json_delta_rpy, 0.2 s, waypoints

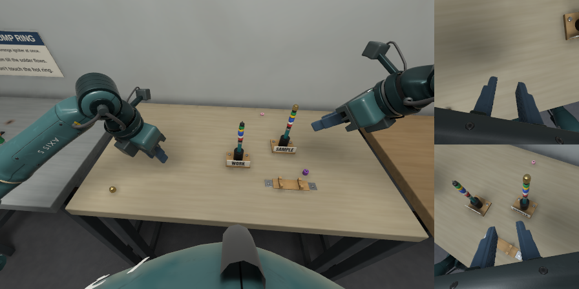R 468 -199 202, 46 40 -79, 66 -75 0, 30. L 422 191 102, 23 -18 -96, -39 -92 8, 30. Base. Head 5 45. Camera 110 7 473, 70 6 -71, 9 -100 0

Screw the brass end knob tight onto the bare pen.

{"right": {"position": {"x": 0.0, "y": 0.1, "z": 0.2}}, "left": {"position": {"x": -15.8, "y": 40.8, "z": -15.7}, "rotation": {"roll": 2.8, "pitch": 4.6, "yaw": 7.3}}, "base": {"forward": 0.4, "left": 0.4, "turn_left": 0.0}, "head": {"pan": 0.6, "tilt": -0.1}}
